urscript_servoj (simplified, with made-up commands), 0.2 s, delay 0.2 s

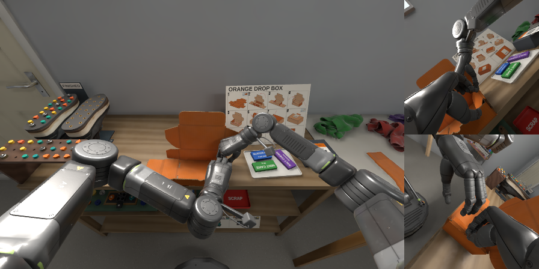R joints 58 35 -59 85 96 -74 -60, 467 -99 886, 1 6 -100, -13 99 6, 0, tips 12 41 124, 21 47 123, 4 52 125, -12 47 122, -27 49 109. L joints 73 12 -110 120 -5 -91 101, 392 -81 910, 49 -17 -85, -81 28 -52, 48, tips 15 -14 124, 20 -75 124, 4 -80 125, -13 -80 122, -28 -82 109. Torso joints 312. Base. Head 0 42. Camera 85 0 1408, 73 0 -69, 0 -100 0
right: servoj([1.0193, 0.6059, -1.0353, 1.4798, 1.6730, -1.2954, -1.0394])
right: rq_move(255)
right: set_thumb([0.012, 0.041, 0.124])
right: set_index([0.021, 0.047, 0.123])
right: set_middle([0.004, 0.052, 0.125])
right: set_ring([-0.012, 0.047, 0.122])
right: set_little([-0.027, 0.049, 0.109])
left: servoj([1.2814, 0.2056, -1.9204, 2.1013, -0.0932, -1.5917, 1.7704])
left: rq_move(128)
left: set_thumb([0.015, -0.014, 0.124])
left: set_index([0.020, -0.075, 0.124])
left: set_middle([0.004, -0.080, 0.125])
left: set_ring([-0.013, -0.080, 0.122])
left: set_little([-0.028, -0.082, 0.109])
set_torso([0.312])
set_base([0.000, 0.000, 0.0000])
set_head([0.0019, 0.7315])

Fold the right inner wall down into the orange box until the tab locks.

right: servoj([0.9533, 0.6244, -0.9882, 1.4631, 1.7368, -1.2396, -1.0910])
right: set_thumb([0.015, 0.049, 0.122])
right: set_index([0.021, 0.048, 0.124])
right: set_middle([0.004, 0.051, 0.125])
left: servoj([1.5422, 0.4582, -1.7324, 2.2933, 0.3713, -1.3684, 1.5682])
left: rq_move(122)
left: set_index([0.021, -0.079, 0.125])
left: set_little([-0.028, -0.081, 0.109])
set_torso([0.311])
set_base([0.000, 0.000, -0.0004])
